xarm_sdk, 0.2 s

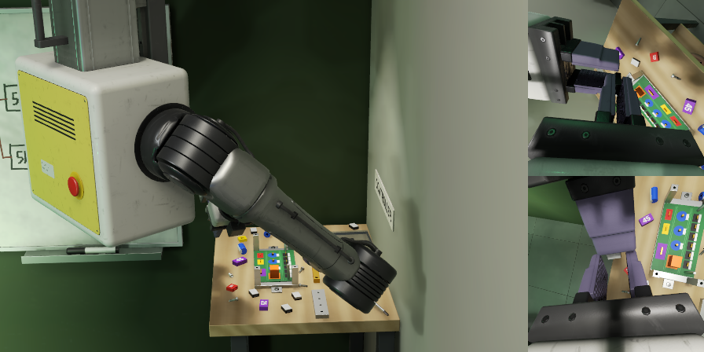R 317 96 154, 21 67 -71, 95 -30 -1, 27. L 333 128 171, -23 -67 -71, 21 67 -71, 7. Base. Camera -656 -1280 884, 58 74 -34, 78 -63 -2
right.set_servo_cartesian([317.2, 96.1, 154.5, -179.5, -45.0, 72.0])
right.set_gripper_position(246)
left.set_servo_cartesian([332.9, 127.5, 171.3, -134.8, -0.5, 162.0])
left.set_gripper_position(62)
base.move(0.0, 0.0, 0.0)

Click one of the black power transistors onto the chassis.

right.set_servo_cartesian([310.3, 88.5, 163.6, -179.5, -45.0, 71.9])
left.set_servo_cartesian([337.8, 132.6, 176.5, -135.9, -1.7, 163.0])
left.set_gripper_position(0)
base.move(0.1, -0.1, 0.0)
